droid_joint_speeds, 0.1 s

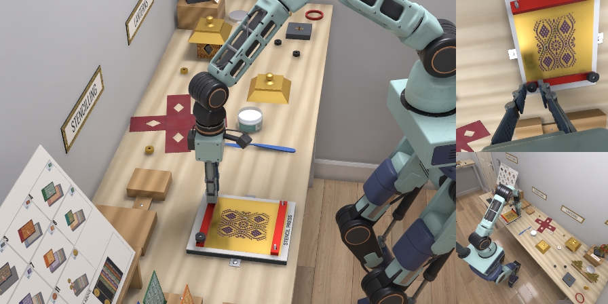R joints 8 50 26 85 -25 51 41, 596 92 50, 1 0 -100, 25 97 0, 32. Torso joints 358. Base. Camera 739 1319 1157, -11 -77 -63, -99 17 -3

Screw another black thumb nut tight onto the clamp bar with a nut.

[0.27, 0.10, 0.44, 0.02, -0.41, 0.13, -1.99, 0.77, 0.000, 0.000, 0.000, 0.00]
